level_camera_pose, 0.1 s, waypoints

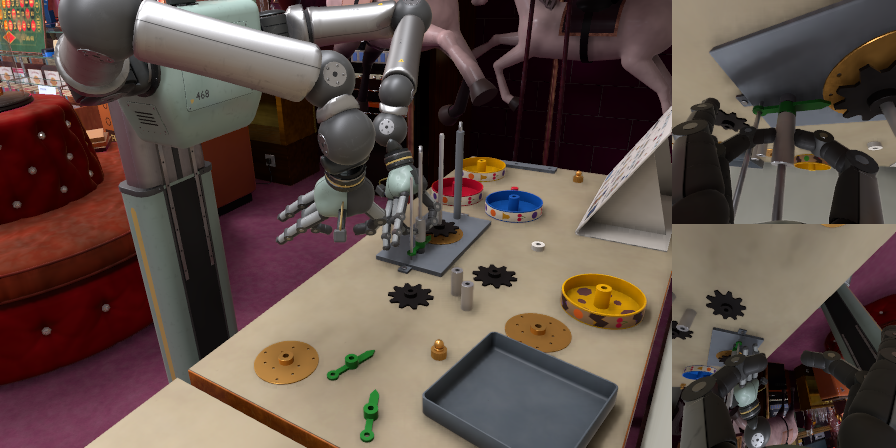R -14 409 823, -7 86 50, -100 -8 0, 34, tips 0 -27 129, 23 102 129, 0 25 131, -23 102 129. L 149 526 1034, 23 87 -44, 83 5 55, 14, tips 0 18 128, 23 -78 145, 0 -14 130, -23 -87 141. Base. Camera 1385, -3 43 90, 100 6 0
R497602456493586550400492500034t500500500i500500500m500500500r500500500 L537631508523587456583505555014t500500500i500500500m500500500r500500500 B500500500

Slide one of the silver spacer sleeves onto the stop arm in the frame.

R497602456493587549400492501035t500499500 L538632508522587456584506554017t500502500m500499500
